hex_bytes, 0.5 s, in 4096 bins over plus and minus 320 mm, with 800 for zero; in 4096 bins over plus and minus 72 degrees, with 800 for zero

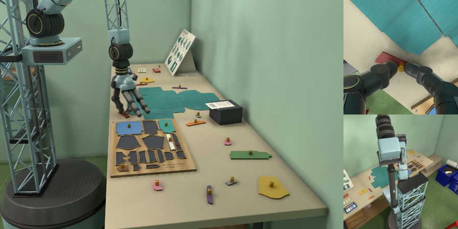R -227 561 1530, 0 100 0, 80 0 -60, 9, tips 0 -17 176, 30 122 160, 0 15 178, -30 125 157. Base. Camera 582, 0 36 93, 100 0 0

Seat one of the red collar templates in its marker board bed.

7AA88175C80180081CFFF8008327EB8007A48478007B97E08007A584B800800800
